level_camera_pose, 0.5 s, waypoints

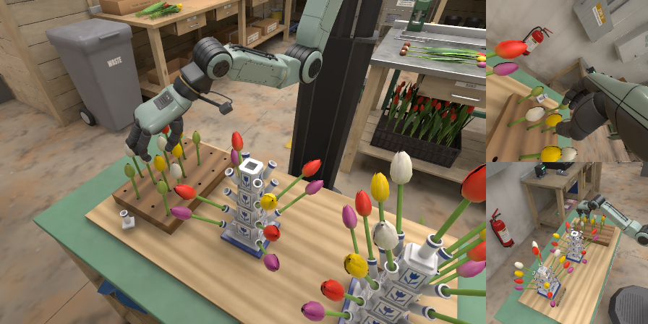R -224 413 529, -30 94 15, -77 -15 -62, 42, tips 20 26 149, 30 87 150, 8 87 150, -13 49 80. Camera 1431, -1 66 76, 100 2 0
R444603382470594515423485438042t500500500i500500500m500500500r500500500

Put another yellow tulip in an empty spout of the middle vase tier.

R442612383469594514424484437033t500505500i500496500m500495500
